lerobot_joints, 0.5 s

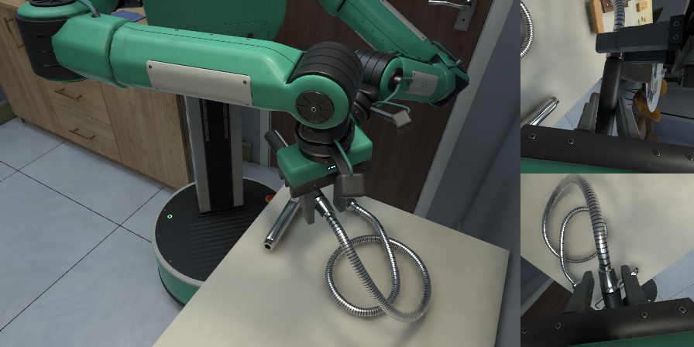R joints 95 5 -91 59 -79 88 48, 695 53 185, -5 13 -99, 12 -98 -14, 38. L joints 52 38 -49 114 61 -55 78, 623 46 185, 49 -71 -51, 2 -58 81, 23. Torso joints 640. Camera 1063 -138 605, -73 19 -66, 25 97 1
{"right_j1.pos": 95.4, "right_j2.pos": 5.0, "right_j3.pos": -90.9, "right_j4.pos": 59.5, "right_j5.pos": -78.7, "right_j6.pos": 87.6, "right_j7.pos": 47.6, "right_grip.pos": 35, "left_j1.pos": 51.9, "left_j2.pos": 37.5, "left_j3.pos": -49.2, "left_j4.pos": 114.3, "left_j5.pos": 61.3, "left_j6.pos": -55.3, "left_j7.pos": 77.7, "left_grip.pos": 21, "t1.pos": 640.4}

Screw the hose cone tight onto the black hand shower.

{"right_j1.pos": 70.8, "right_j2.pos": 18.4, "right_j3.pos": -64.2, "right_j4.pos": 65.8, "right_j5.pos": -55.6, "right_j6.pos": 66.7, "right_j7.pos": 21.3, "right_grip.pos": 35, "left_j1.pos": 51.8, "left_j2.pos": 37.7, "left_j3.pos": -49.1, "left_j4.pos": 114.4, "left_j5.pos": 61.4, "left_j6.pos": -55.1, "left_j7.pos": 77.5, "left_grip.pos": 0, "t1.pos": 640.5}
